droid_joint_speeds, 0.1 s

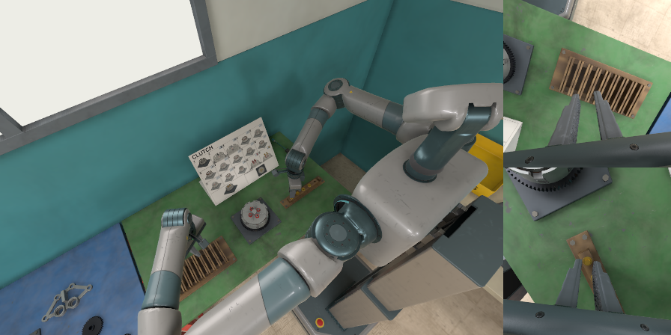R joints 84 8 -114 116 72 -71 -124, 405 38 72, 0 0 -100, 83 -55 0, 19. L joints 97 94 -106 125 -96 83 -120, 380 526 198, 1 0 -100, -48 88 0, 25. Torso joints 816. Base. Camera -1 473 1065, 53 -30 -80, -57 -82 -8

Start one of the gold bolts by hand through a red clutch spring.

[0.00, 0.02, -0.02, 0.05, -0.09, 0.01, 0.03, 0.85, 0.00, 0.00, 0.00, 0.00, 0.00, 0.00, 0.00, 0.81, 0.000, 0.000, 0.000, 0.00]
